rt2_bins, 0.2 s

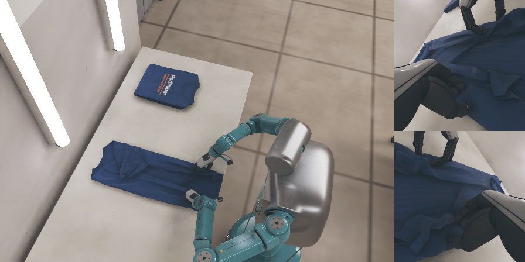R 459 -89 19, 1 0 -100, 81 59 1, 27, tips 15 26 124, 21 68 125, 4 68 125. L 456 104 19, 1 0 -100, -83 56 0, 28, tips 16 -25 125, 21 -68 125, 4 -68 125. Base. Camera 295 815 1726, 13 -55 -83, -96 -29 4

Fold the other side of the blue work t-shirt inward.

0 122 128 128 128 128 128 214 128 132 128 129 126 128 128 127 128 122 128 128 128 128 128 179 128 128 128 128 128 128 127 127 128 128 128 128
